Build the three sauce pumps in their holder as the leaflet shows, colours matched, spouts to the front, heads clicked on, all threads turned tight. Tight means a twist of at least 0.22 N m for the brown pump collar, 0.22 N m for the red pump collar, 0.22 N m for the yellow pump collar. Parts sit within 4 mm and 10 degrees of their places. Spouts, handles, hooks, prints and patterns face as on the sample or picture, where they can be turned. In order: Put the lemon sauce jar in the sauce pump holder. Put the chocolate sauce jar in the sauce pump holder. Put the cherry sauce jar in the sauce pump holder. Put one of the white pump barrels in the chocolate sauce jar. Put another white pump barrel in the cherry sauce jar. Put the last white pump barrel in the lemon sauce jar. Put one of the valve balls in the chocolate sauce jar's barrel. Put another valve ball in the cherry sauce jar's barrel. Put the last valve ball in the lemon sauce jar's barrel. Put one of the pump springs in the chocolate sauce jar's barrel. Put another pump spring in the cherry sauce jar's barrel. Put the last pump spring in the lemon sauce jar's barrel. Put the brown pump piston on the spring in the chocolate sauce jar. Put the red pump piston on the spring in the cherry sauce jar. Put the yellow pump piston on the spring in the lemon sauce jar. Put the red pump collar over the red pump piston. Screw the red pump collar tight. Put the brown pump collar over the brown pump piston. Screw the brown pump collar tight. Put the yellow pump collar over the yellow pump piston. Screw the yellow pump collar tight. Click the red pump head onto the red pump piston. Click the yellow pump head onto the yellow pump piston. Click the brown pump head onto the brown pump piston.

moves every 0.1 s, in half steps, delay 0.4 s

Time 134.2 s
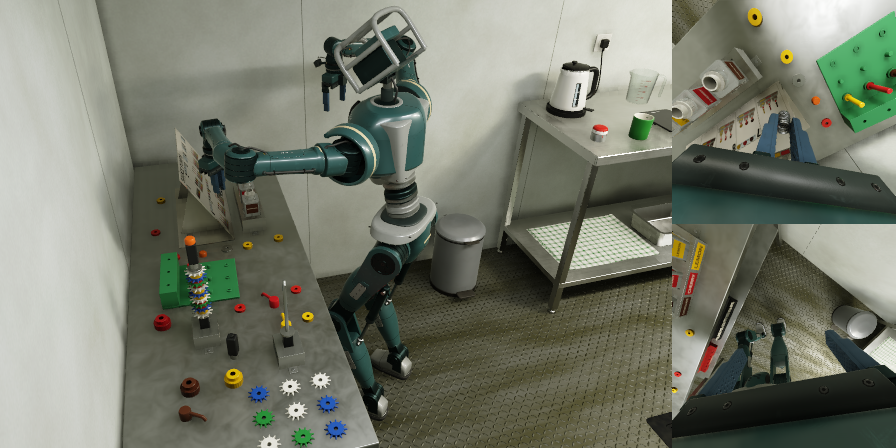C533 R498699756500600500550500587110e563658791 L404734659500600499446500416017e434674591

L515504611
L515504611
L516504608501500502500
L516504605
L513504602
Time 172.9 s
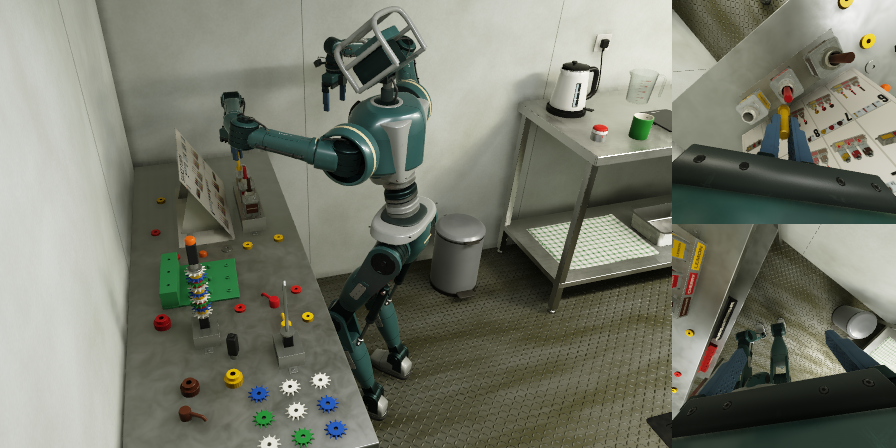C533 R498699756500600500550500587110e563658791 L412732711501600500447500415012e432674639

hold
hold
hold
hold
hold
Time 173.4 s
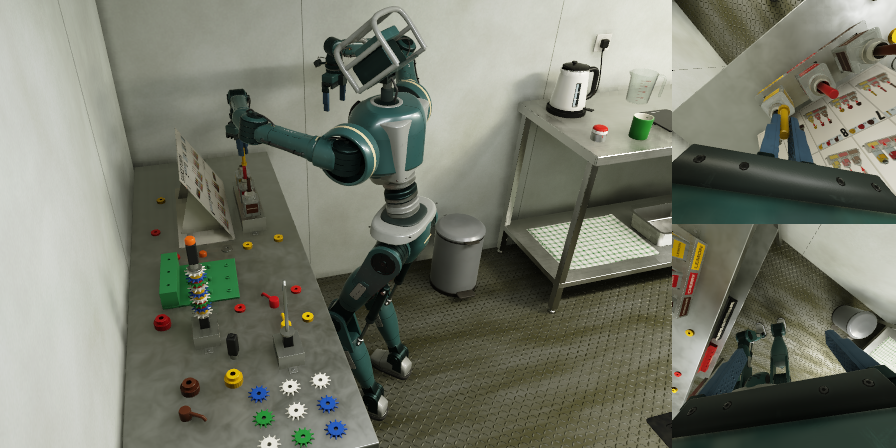C533 R498699756500600500549500587110e563658791 L414735724501600500447500415012e436677651

hold
L490504510501500504500
L484510521503500507500
L485516523503500507500
L490516516505500506500
L493510508
L497504503
hold
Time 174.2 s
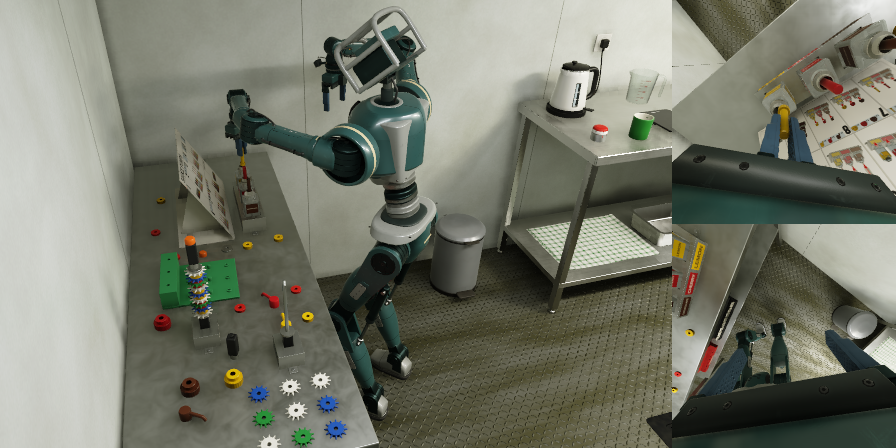C533 R498699756500600500550500587110e563658791 L412736725498600501447500416012e437678653

hold
L503504500
L503508500
L501514502
L501518502
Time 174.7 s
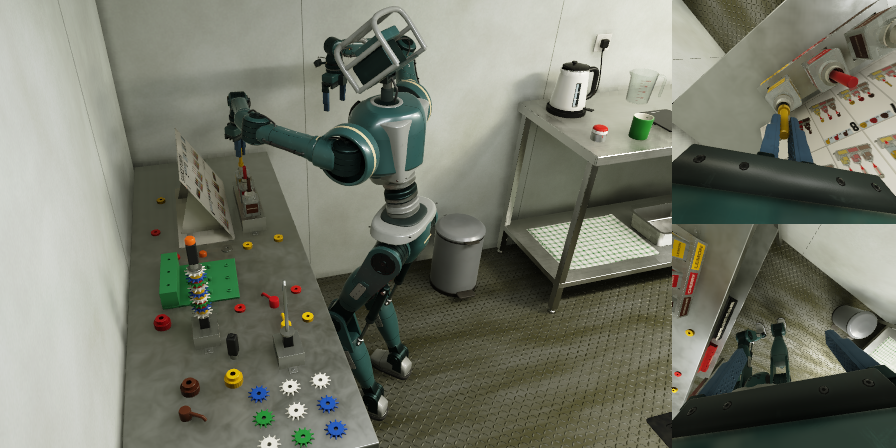C533 R498699756500600500550500587110e563658791 L411738728495600503447500415012e437679654

L500500500
hold
hold
hold
hold
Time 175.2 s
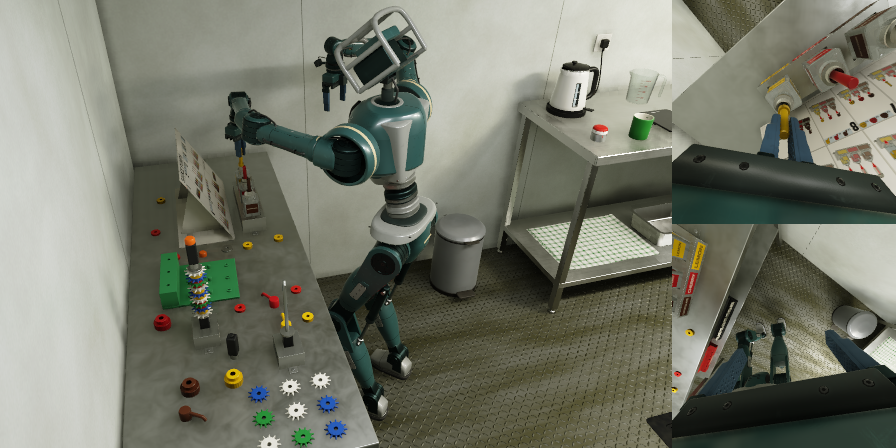C533 R498699756500600500550500587110e563658792 L411738728495600503447500415012e437679655

hold
L500504500
L500508500498500501500
hold
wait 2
L500502500
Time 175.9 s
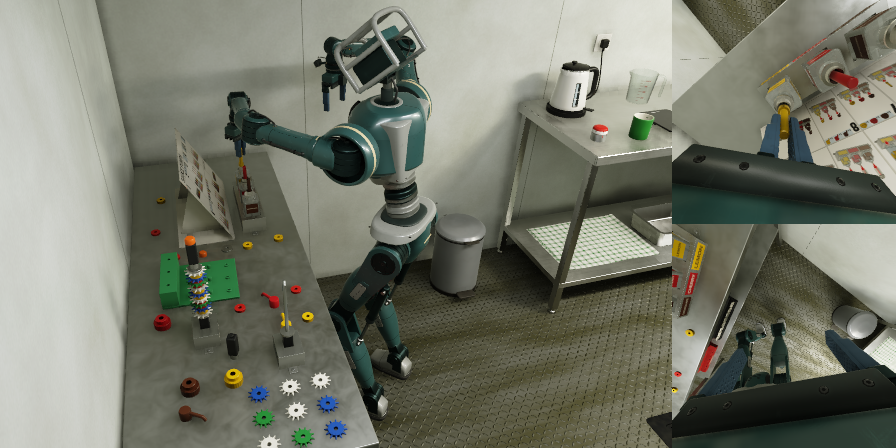C533 R498699756500600500550500587110e563658791 L411738728495600503447500415012e437679654

L500496500
L501494502
L502494506
hold
hold
hold
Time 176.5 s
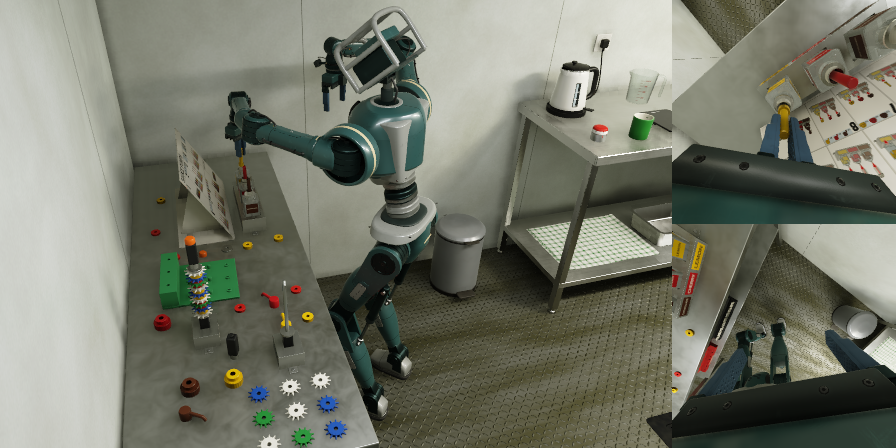C533 R498699756500600500550500587110e563659792 L411738728495600503447499415012e437679655

hold
L499504498
L497508497
L497508497
L499506498
L499510498
L499516498
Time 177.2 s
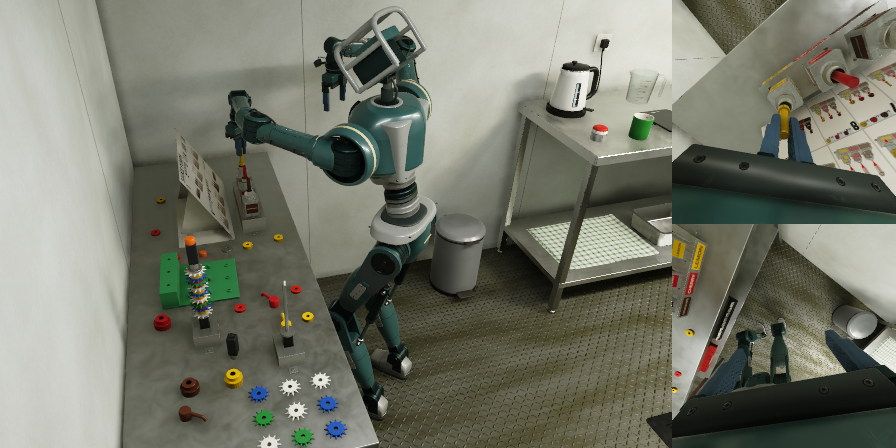C533 R498699756500600500550500587110e563658791 L411738728495600503447499415012e438678655

L500500500
hold
hold
hold
hold
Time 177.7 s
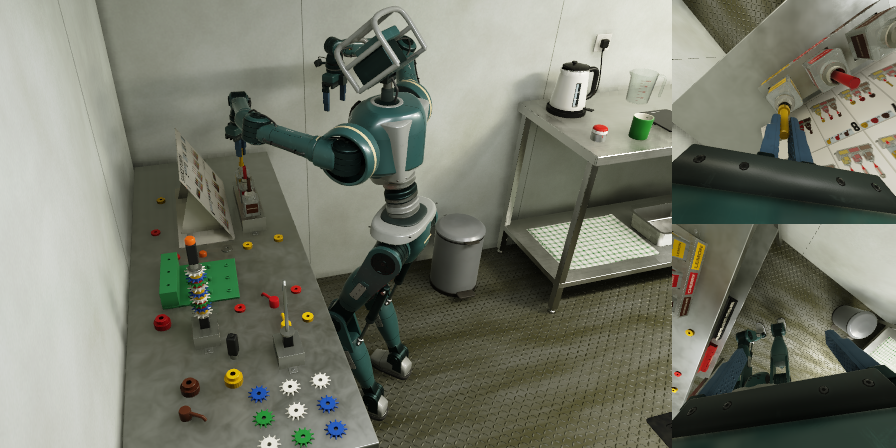C533 R498699756500600500550500587110e563658792 L411738728495600503447500416012e437679655

hold
L499504498
L499508498502500499500
hold
hold
L500508500
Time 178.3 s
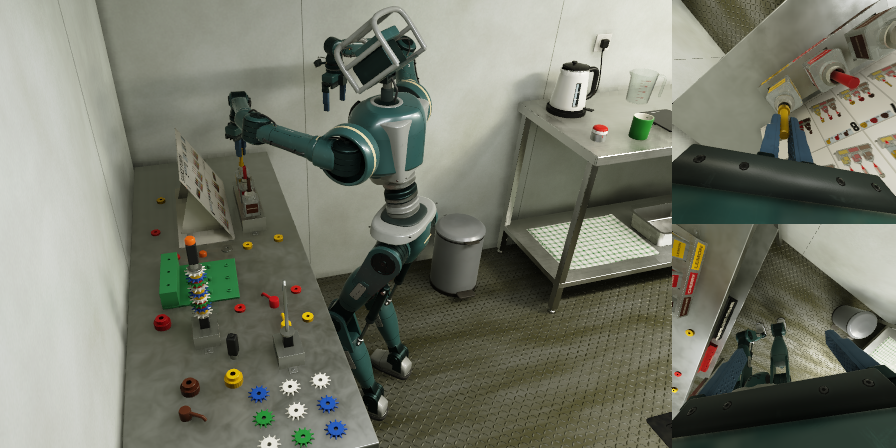C533 R498699756500600500550500587110e563658791 L411738728495600503447499415012e438679655

hold
hold
L500502500
L500496500
L502494499
L502494496
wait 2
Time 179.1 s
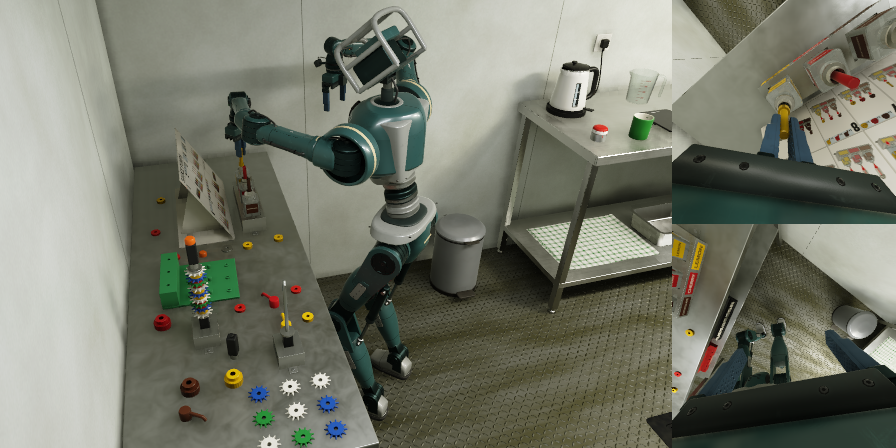C533 R498699756500600500550500587110e563658791 L411738728495600503447500415012e437679655

hold
L501502502
L503504503
L503506503
L501506502
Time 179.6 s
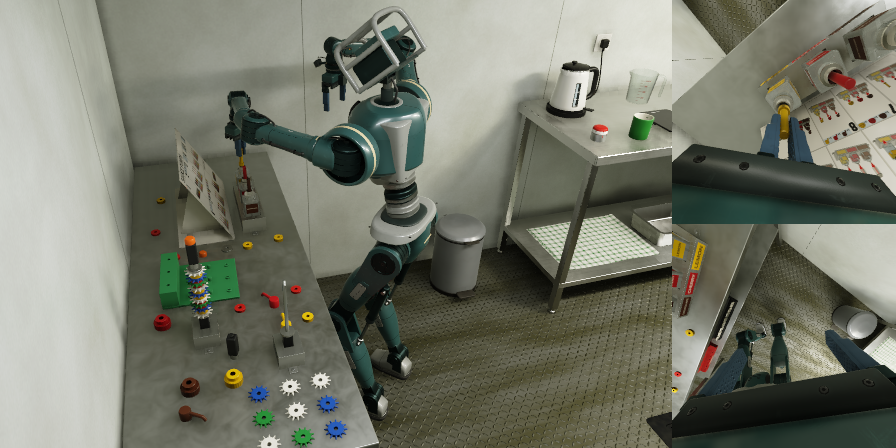C533 R498699756500600500550500587110e563658791 L411737727495600503447500415012e437678654

L501506502
L500508500
L500512500
L500514500
L500514500
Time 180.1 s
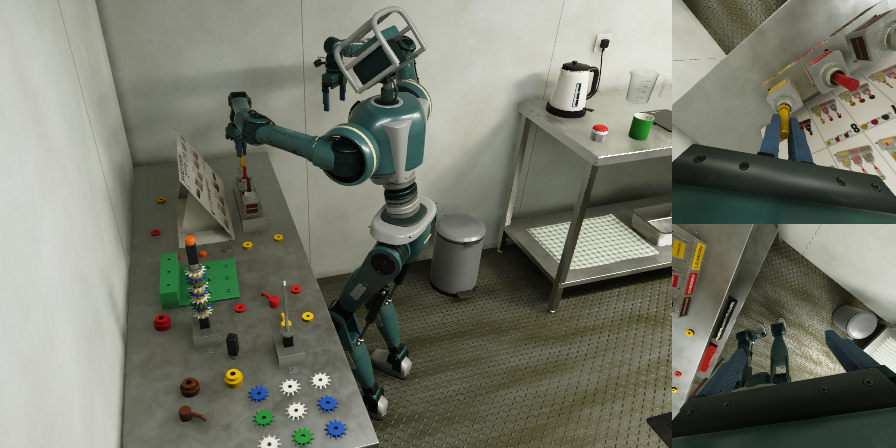C533 R498699756500600500550500587110e563658791 L412739728495600503447500415012e437679654

L500516500
L500516500
L500516500
L500518500
L500518500
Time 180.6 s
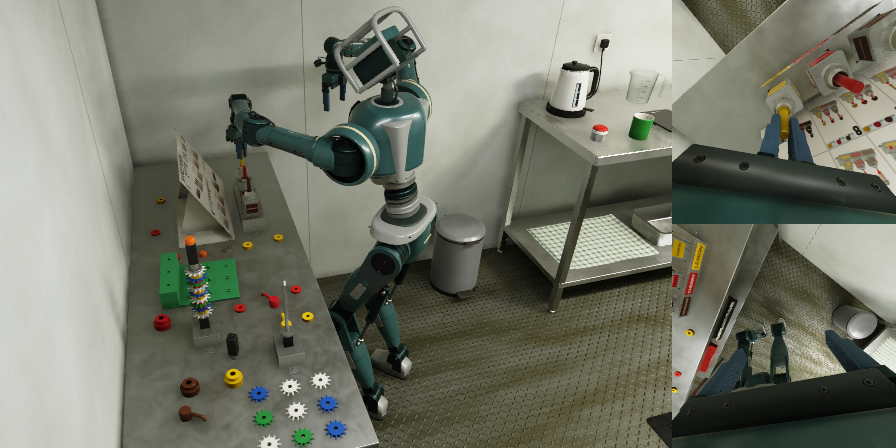C533 R498699756500600500550500587110e563658791 L412741728495600503447500415012e437680655

L498516501
L498516501
L500516500
L500516500
L500500500
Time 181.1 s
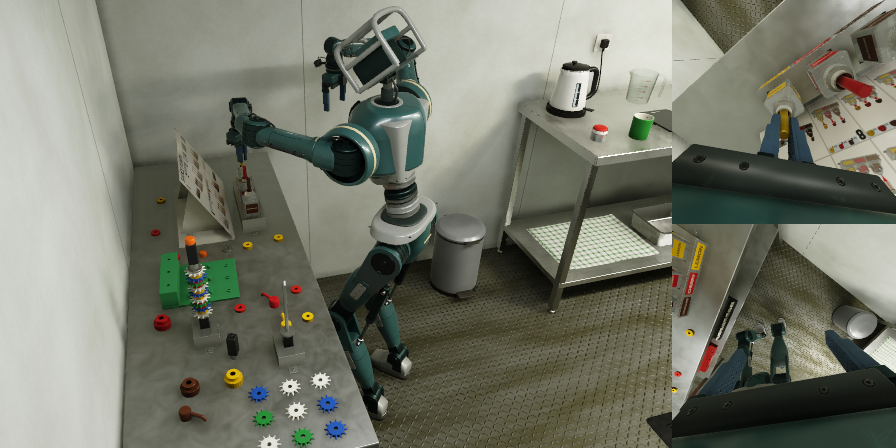C533 R498699756500600500550500587110e563658791 L412744728495600503447500415012e437682655

hold
hold
hold
hold
hold
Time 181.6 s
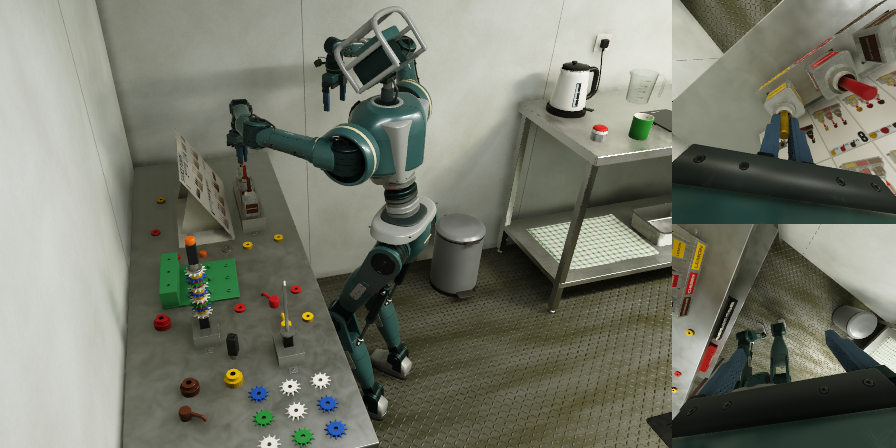C533 R498699756500600500550500587110e563658791 L412745728495600503446500416012e437682655

hold
L500504500
L500510500
L500514500
L500520500
L500524500
L500530500
L499534498
L499536498
hold
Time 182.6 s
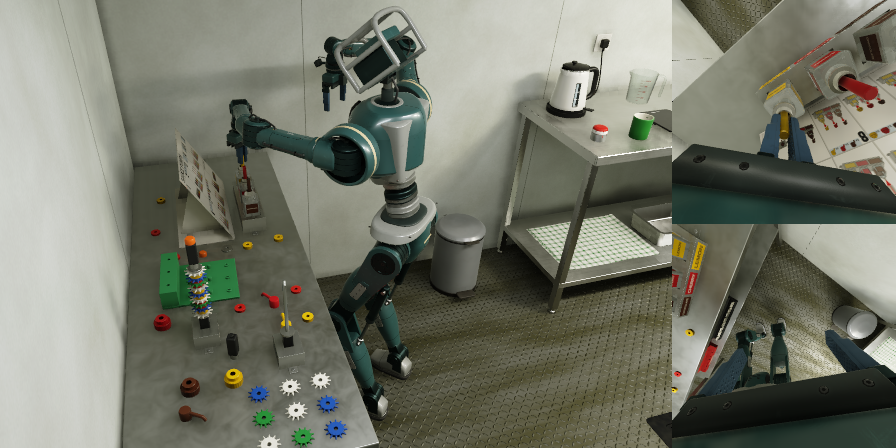C533 R498699756500600500549500587110e563658792 L412745728495600503447500415012e437683655

hold
L500518500
L500504500497500500514
L500502500
L500500500500500500500
hold
L499494498
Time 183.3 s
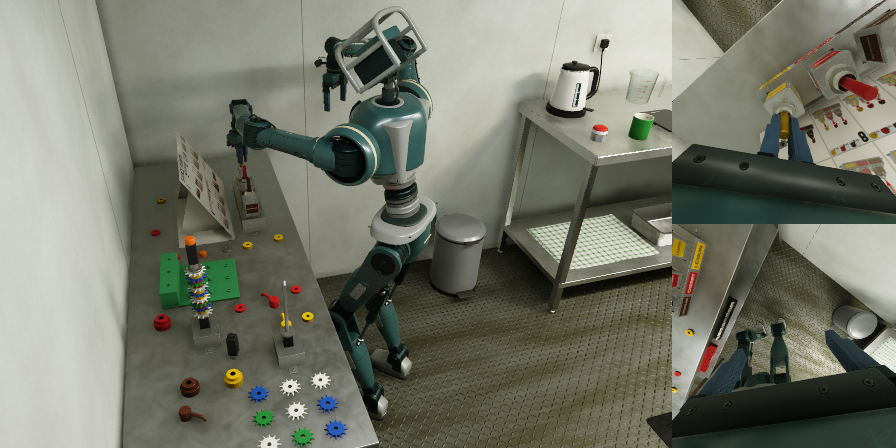C533 R498699756500600500550500587110e563659792 L412745728495600504447500415012e437683655

L498478501
L499454498
L500432487501496502500
L499428470501492502538
L496452441501486502500
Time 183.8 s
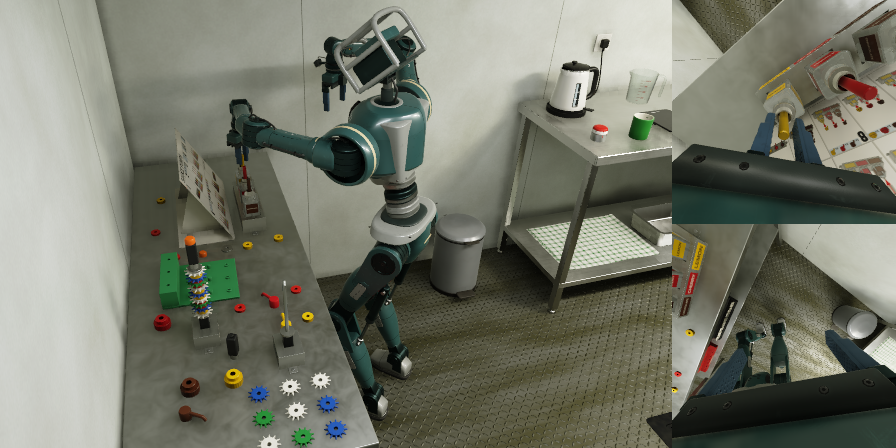C533 R498699756500600500550500587110e563658791 L412745728495600503447500415026e437682655

L493486415501478502500
L491510397501474502500
L492518388501472502500
L492522385500470503500
L492522385500470503500
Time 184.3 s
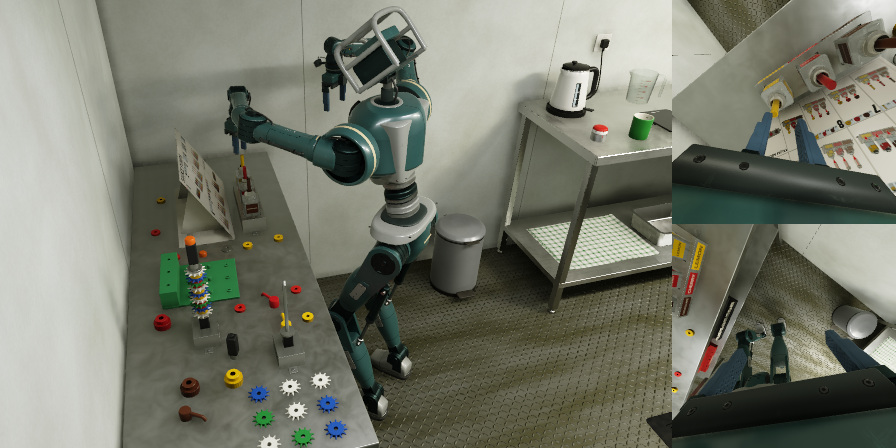C533 R498699756500600500550500587110e563658791 L411731722494600503451500413037e434674647

L492522385500472503500
L492520385501472502500
L491520387500470503500e515506401
L488522384500470503500e523504399
L486522388500472503500
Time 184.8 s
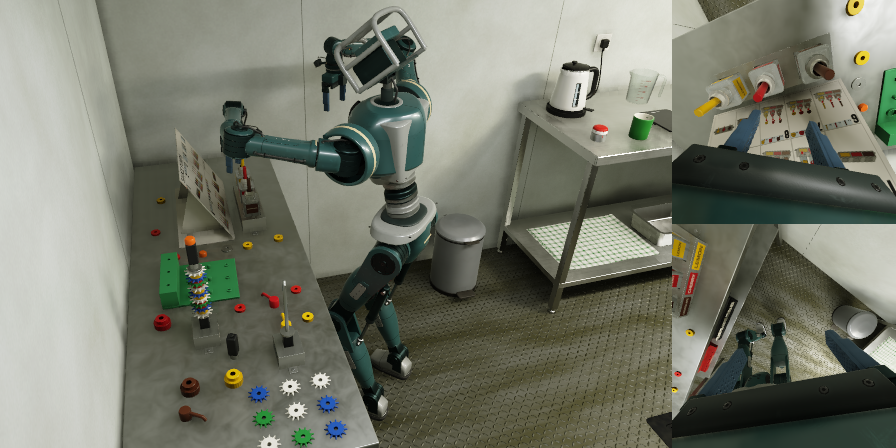C533 R498699756500600500550501587110e563658792 L409735693490599502475500403064e429674618

L483524387500472503500
L482522386498470504500
L479524385498470504500
L478524387498470504500
L476526388498472504500
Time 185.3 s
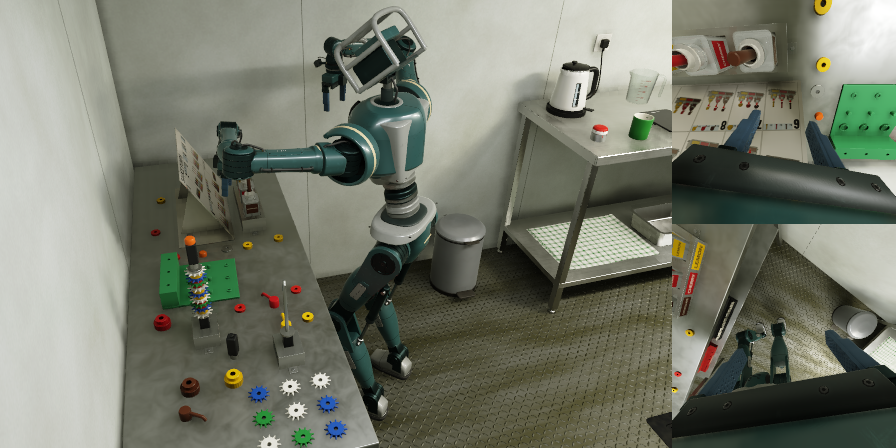C533 R498699756500600500550500587110e563659792 L406740664487599501501501400064e434676591

L473526388497472503500
L471526387497470503500
L470524390498470504500
L469526391498472504500
L466526388498472504500
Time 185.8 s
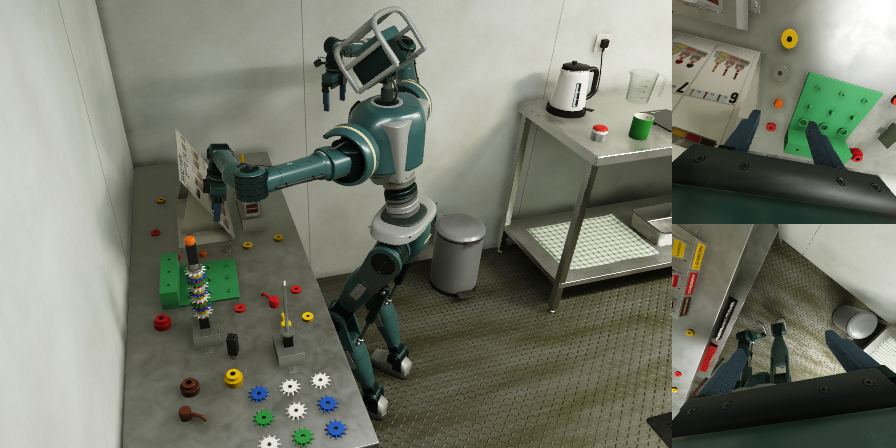C533 R498699756500600500550500587110e563659792 L401746634484599496527501404064e445681570

L463526391497472503500
L463526391497470503500
L463526394498470504500
L462528392498472504500
L463528394497472503500
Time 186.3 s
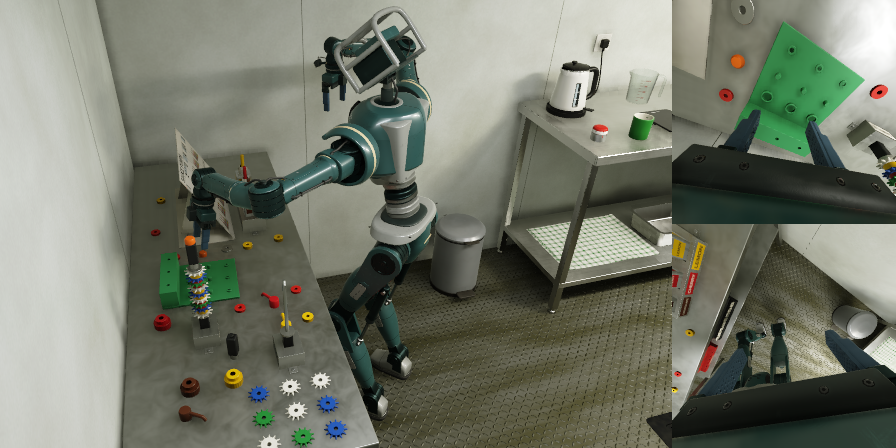C533 R498699756500600500550500587110e563659792 L392754602483598490553500415064e457685558

L461526395495472504500
L461526395495472504500e482498512
L466524404497474503500e474498519
L469522417497478503500e474500521
L478528444497484503500
